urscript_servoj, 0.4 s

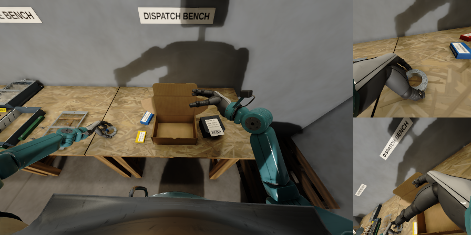R joints 11 17 -14 125 47 -55 81, 451 -50 330, 13 99 -10, 95 -15 -27, 96, tips 15 -12 123, 21 106 124, 4 106 125. L joints 29 59 -60 62 142 -17 -32, 475 433 16, 15 -52 -84, -96 -28 0, 44, tips 15 -5 125, 15 -86 125, 6 -44 69. Torso joints 492. Base. Head 2 51. Camera 98 3 643, 63 3 -78, 4 -100 0
servoj([0.1996, 0.2982, -0.2407, 2.1809, 0.8132, -0.9636, 1.4166]) # right
rq_move(0) # right
set_thumb([0.015, -0.012, 0.123]) # right
set_index([0.021, 0.106, 0.124]) # right
set_middle([0.004, 0.106, 0.125]) # right
servoj([0.5034, 1.0349, -1.0541, 1.0824, 2.4705, -0.2889, -0.5516]) # left
rq_move(137) # left
set_thumb([0.015, -0.005, 0.125]) # left
set_index([0.015, -0.086, 0.125]) # left
set_middle([0.006, -0.044, 0.069]) # left
set_torso([0.492])
set_base([0.000, 0.000, 0.0000])
set_head([0.0414, 0.8947])

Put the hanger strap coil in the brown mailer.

servoj([0.2000, 0.2983, -0.2402, 2.1824, 0.8130, -0.9647, 1.4175]) # right
servoj([0.5823, 1.1582, -1.1512, 1.2506, 2.3510, -0.2413, -0.3330]) # left
rq_move(177) # left
set_thumb([0.016, -0.021, 0.124]) # left
set_index([0.016, -0.069, 0.124]) # left
set_middle([0.006, -0.044, 0.065]) # left
